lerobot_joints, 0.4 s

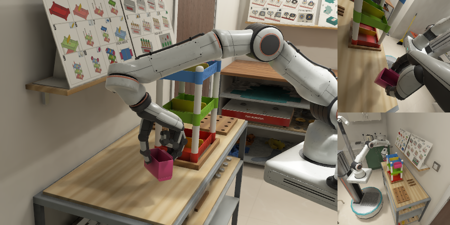R joints -61 47 61 -58 136 117, 381 471 162, 0 1 -100, -29 -96 -1, 54, tips 21 27 176, 34 103 178, 9 103 178, -14 58 83, -30 58 74. Torso joints 520. Base. Camera -405 1245 667, 66 -68 -31, -71 -71 3
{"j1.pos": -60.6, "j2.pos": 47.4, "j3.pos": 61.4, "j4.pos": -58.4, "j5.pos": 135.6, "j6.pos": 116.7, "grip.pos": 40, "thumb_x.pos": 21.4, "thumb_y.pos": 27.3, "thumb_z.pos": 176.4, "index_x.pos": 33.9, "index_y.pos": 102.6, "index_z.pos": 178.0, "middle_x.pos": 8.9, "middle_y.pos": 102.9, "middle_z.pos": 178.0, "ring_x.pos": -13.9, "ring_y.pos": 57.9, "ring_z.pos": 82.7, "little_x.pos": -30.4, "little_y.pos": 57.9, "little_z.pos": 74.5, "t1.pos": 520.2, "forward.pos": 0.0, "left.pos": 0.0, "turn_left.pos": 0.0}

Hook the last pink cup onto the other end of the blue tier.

{"j1.pos": -59.2, "j2.pos": 40.0, "j3.pos": 62.4, "j4.pos": -73.6, "j5.pos": 145.3, "j6.pos": 96.2, "grip.pos": 29, "thumb_x.pos": 22.2, "thumb_y.pos": 38.1, "thumb_z.pos": 174.7, "index_x.pos": 32.8, "index_y.pos": 97.4, "index_z.pos": 177.0, "middle_x.pos": 8.7, "middle_y.pos": 97.8, "middle_z.pos": 176.8, "ring_x.pos": -14.8, "ring_y.pos": 60.3, "ring_z.pos": 79.4, "little_x.pos": -30.7, "little_y.pos": 59.5, "little_z.pos": 72.4, "t1.pos": 520.2, "forward.pos": 0.1, "left.pos": -0.1, "turn_left.pos": 0.0}
